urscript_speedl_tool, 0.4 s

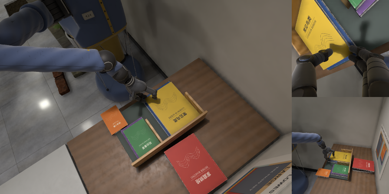R -78 916 432, 44 89 -9, -88 45 18, 48, tips 0 -34 177, 15 35 178, -15 37 178. Base. Camera 992, -9 90 43, 99 10 0

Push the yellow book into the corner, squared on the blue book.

speedl(in_tool([-0.003, 0.009, -0.008, 0.00, 0.00, 0.00]), a=5)
rq_move(188)
set_thumb([0.000, 0.000, 0.000])
set_index([0.000, -0.005, 0.000])
set_middle([0.000, -0.010, -0.003])
set_base([0.000, 0.000, 0.000])
